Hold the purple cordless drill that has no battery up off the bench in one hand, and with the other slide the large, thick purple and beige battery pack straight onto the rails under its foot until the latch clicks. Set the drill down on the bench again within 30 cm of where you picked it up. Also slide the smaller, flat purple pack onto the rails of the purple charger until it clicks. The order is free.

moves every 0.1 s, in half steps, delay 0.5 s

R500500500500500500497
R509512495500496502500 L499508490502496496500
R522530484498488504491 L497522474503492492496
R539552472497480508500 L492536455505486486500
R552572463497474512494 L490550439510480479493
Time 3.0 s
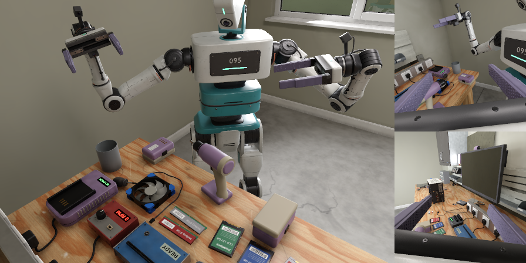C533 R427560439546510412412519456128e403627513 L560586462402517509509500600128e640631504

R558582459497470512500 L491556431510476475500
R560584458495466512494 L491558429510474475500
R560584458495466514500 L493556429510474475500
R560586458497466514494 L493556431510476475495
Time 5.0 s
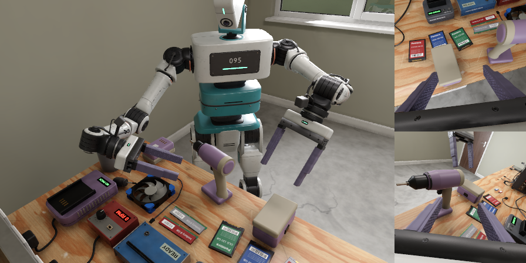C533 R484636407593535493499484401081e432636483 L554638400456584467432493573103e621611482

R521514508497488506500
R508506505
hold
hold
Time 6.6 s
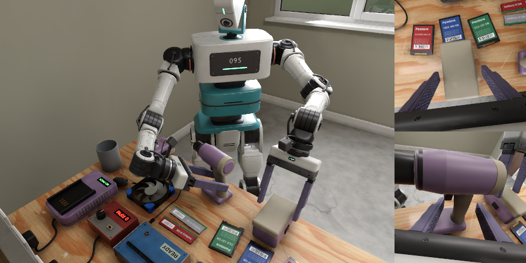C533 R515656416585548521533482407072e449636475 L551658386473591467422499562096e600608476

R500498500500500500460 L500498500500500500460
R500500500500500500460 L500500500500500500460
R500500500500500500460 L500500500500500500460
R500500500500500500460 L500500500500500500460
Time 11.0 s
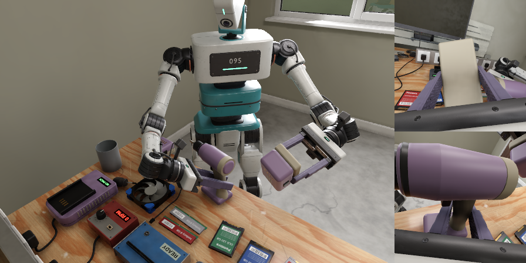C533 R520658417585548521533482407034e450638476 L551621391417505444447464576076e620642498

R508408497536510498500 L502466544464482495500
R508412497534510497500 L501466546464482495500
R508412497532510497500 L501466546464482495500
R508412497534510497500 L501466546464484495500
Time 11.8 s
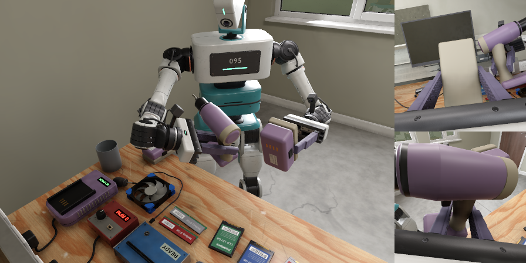C533 R523617415589535529522522405034e454621466 L553613407435485426424506565076e625656518

R510414497534510499500 L501468548467482493500
R512414497534510497500 L501468546467482493500
R514416497532510497500 L500466546465482493500
R517416496532512499500 L498464544465482493500
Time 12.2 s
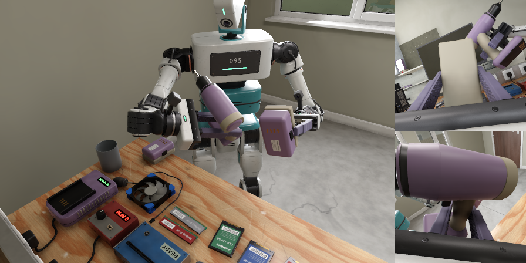C533 R525600413592525530516547413034e457612463 L554608417444470423417526550076e622662527

R522420498532512499500 L496462536468484495500
R534430503532510497500 L489458513480490498500
R544444506530510497500 L485460492490496499500
R547468509522508498500 L489472491
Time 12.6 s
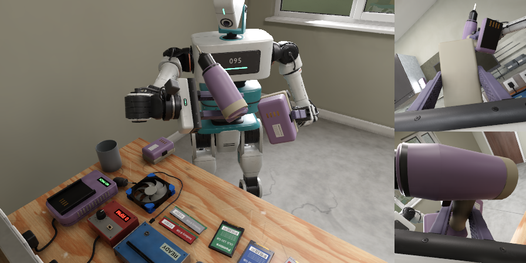C533 R528582412594515529511569429034e460603461 L555603426452455425414541530076e620666536

R543486512514504499500
R527496511506502501500
hold
hold
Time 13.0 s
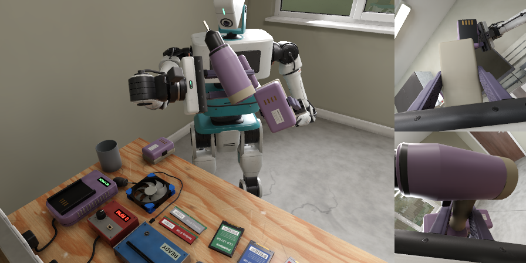C533 R534567411597506525508585449034e462598461 L553596431457444429414549513076e618667537

hold
R499494506496500502500 L500492502
hold
L500492504496500500500
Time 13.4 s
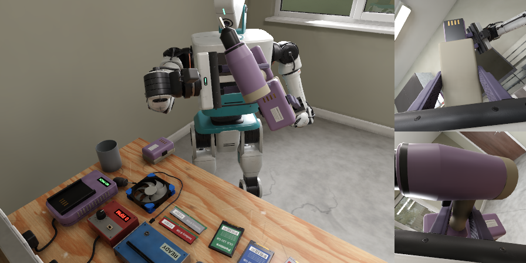C533 R542565412597503522507590458034e464602461 L552594430457444429414549513076e615667535

L500492504
R500494504 Le504498496
Le508498497
Le517492494
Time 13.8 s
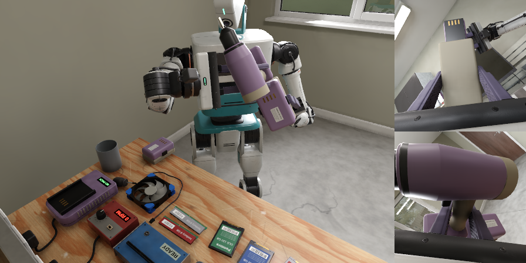C533 R541565412598503522507590457034e464603461 L552595429457444429414549513076e615667535

Le525488488
Le536482485
L498492504e544474480
L496478504e518488484
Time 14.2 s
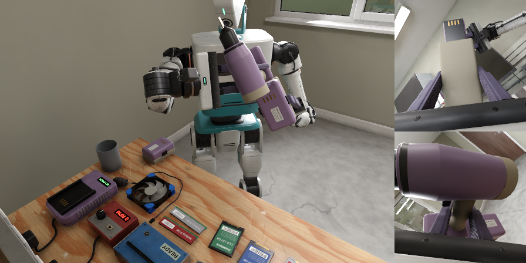C533 R541565412598503522507590457034e464603461 L552595430457444430414550513076e616667534

L489464505e488504483
L481444512e512484461
L472438519496500500500e546454442
L470436523e542448440
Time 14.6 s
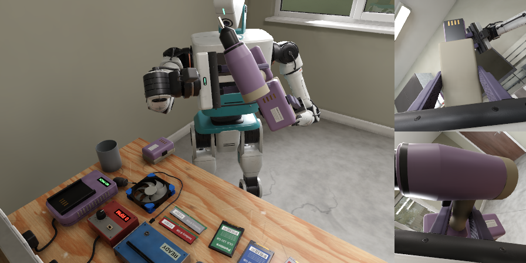C533 R541565412598503522507590457034e464603461 L552595430457444430414550513076e621665533

L472436523e522458444
L472438521e509466449
L474442522e499470452
L478448520e496474459
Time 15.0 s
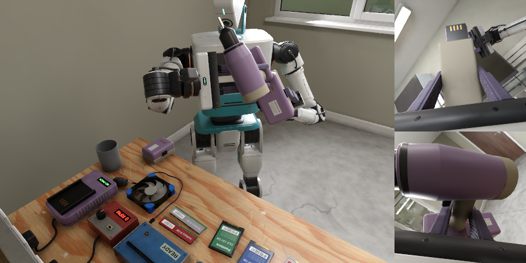C533 R541565412598503522507590457034e464603461 L550588430457444429414550513076e624661528

L480456516e493480465
L489468511e492490479
Le495498491
hold
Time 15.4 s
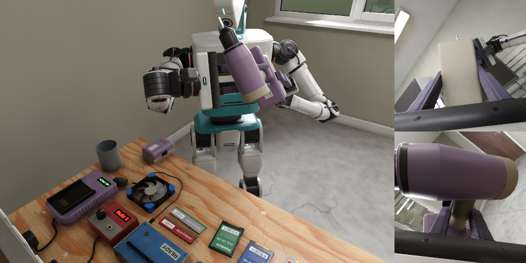C533 R541565412598503522507590457034e464602461 L544577434456444429415551513076e631650516

hold
L493484505
L487476509498500504500
L487474511
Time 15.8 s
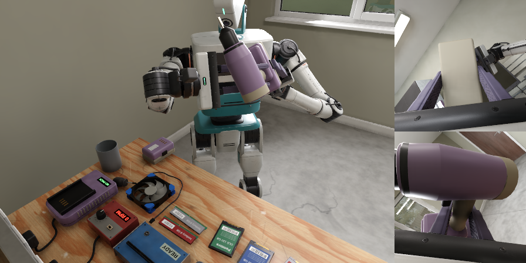C533 R541565412598503522507590457034e464602461 L540571437456444430415551513076e631645509

R501494506496500502500 L491478509496502504500
L493478507
L493480505498500502500
L498488504
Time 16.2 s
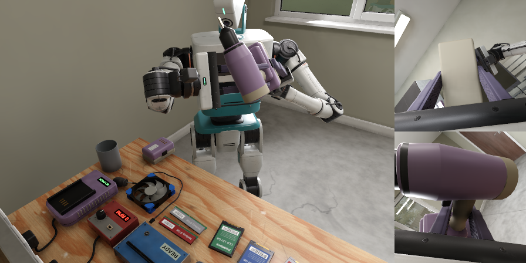C533 R541565412598503522507590457034e464602461 L540570437456444429415550513076e631645508

L502498500
hold
L502496500
hold
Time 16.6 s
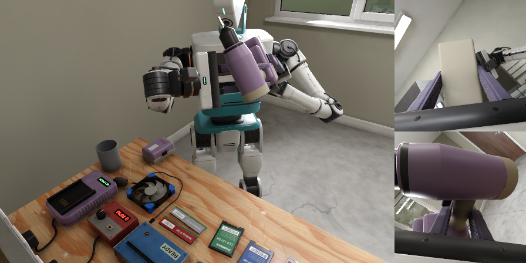C533 R541565412597503522507590457034e464602461 L538567438457444429414549513076e629644505

hold
L502500500500500500524
hold
R497492506
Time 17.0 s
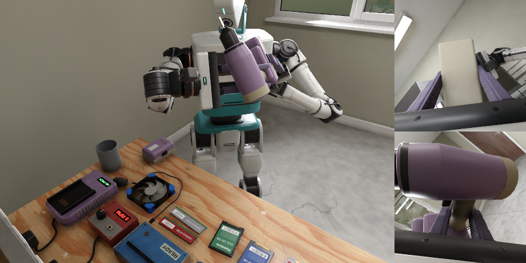C533 R541565412598503522507590456034e464602461 L538568438457443430414549513076e629644506

hold
hold
hold
L505506515
L513516535
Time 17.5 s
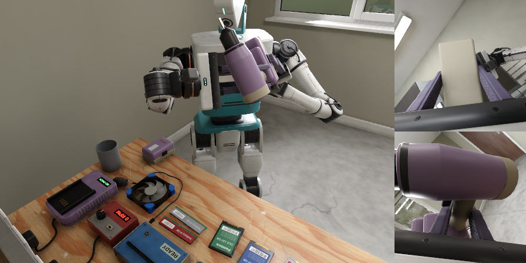C533 R541566412598504522506589455034e464603461 L539567438457443430414549513088e629644506

L534528544
L563540534
R497496508502498500500 L584546524500498500500e555524614
R491510509496494502500 L597546516e546522627
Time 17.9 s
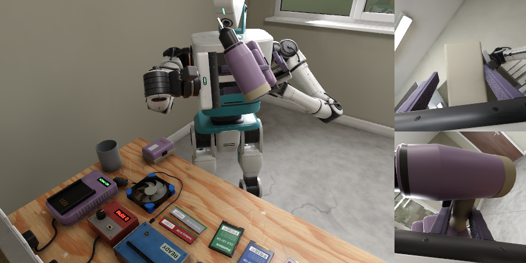C533 R541566412598505521506588453034e464603461 L539568438457443430414549513100e629644506

R487518509490494501500 L585536512e529518613
R489514507490494501500 L561524512
R489510509494494501500 L545514512
R491508509496494502500 L541510512498500502500
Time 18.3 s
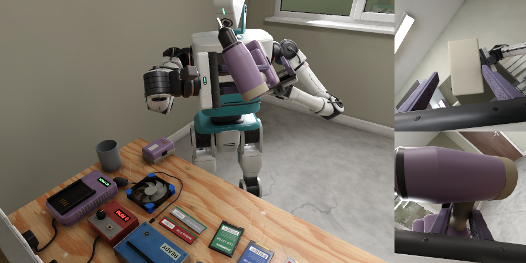C533 R541566412598505521506588453034e464603461 L549575445457443430414549513100e636647517

R491512507494494503500 L541510514e468532557
R493518507489496505500 L547516515502498500500e511492555
R491522509483496506500 L556516522e565434553
R487528511481494508500 L561512530e581404554
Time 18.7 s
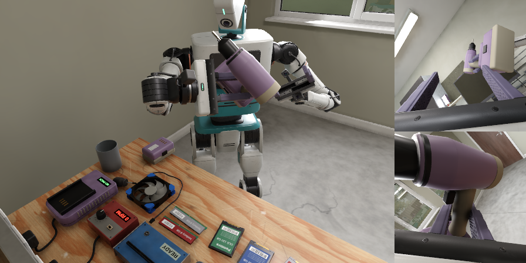C533 R539572413597508524507582444034e463604461 L564582448457444429414549513100e643651541

R485532511479494508500 L557508534e567402553
R481542510473492507500 L547504535498500502500e548412547
R479548508471490507500 L533500531498500502500e531434535
R479550508471490507500 L516498520e512470517
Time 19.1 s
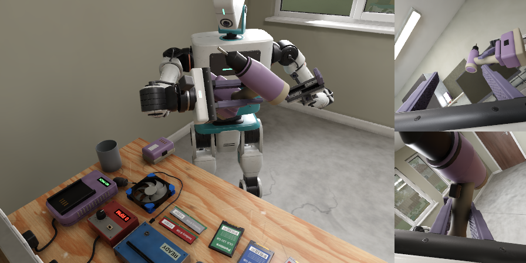C533 R537577413596509527511577437034e463606461 L574585450457444429414549513100e641654553

R479550510471488507500 L505498507e502496504
R475550510471488505500 Le498504500
R477546510471488505500
R479548510471488505500
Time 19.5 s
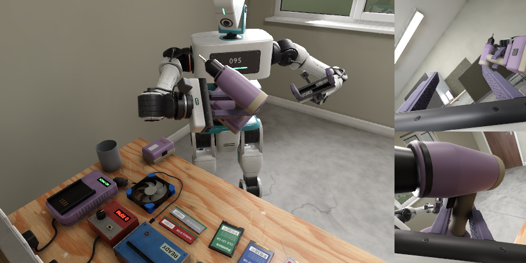C533 R534588414594518529513561422034e461608462 L585587456457444429414550513100e657633565

R479548508471488505500
R477550508473490505500
R477550508473490507500
R477550508471488507500
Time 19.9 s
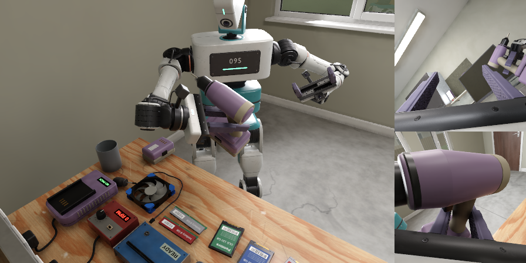C533 R529601415592527529518538409034e458612463 L586587457457444429414549513100e658629567

R477550508471488507500
R475550508471490505500e468526521
R477548506475490506500e470526521
R485540505485492505500e484518519 Le498494502
